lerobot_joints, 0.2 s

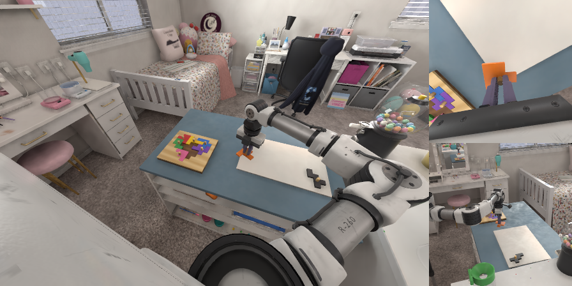R joints 43 97 -90 107 96 -89 -102, 715 91 96, 0 -1 -100, -24 -97 1, 12. Torso joints 525. Base. Camera 243 35 599, 64 31 -70, 43 -90 0
{"j1.pos": 42.6, "j2.pos": 96.7, "j3.pos": -89.9, "j4.pos": 107.1, "j5.pos": 96.0, "j6.pos": -88.6, "j7.pos": -101.8, "grip.pos": 10, "t1.pos": 524.9, "forward.pos": 0.0, "left.pos": 0.0, "turn_left.pos": 0.0}

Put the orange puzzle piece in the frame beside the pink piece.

{"j1.pos": 37.7, "j2.pos": 97.5, "j3.pos": -90.2, "j4.pos": 107.6, "j5.pos": 96.4, "j6.pos": -87.7, "j7.pos": -86.9, "grip.pos": 0, "t1.pos": 523.8, "forward.pos": -0.2, "left.pos": -0.1, "turn_left.pos": 0.0}
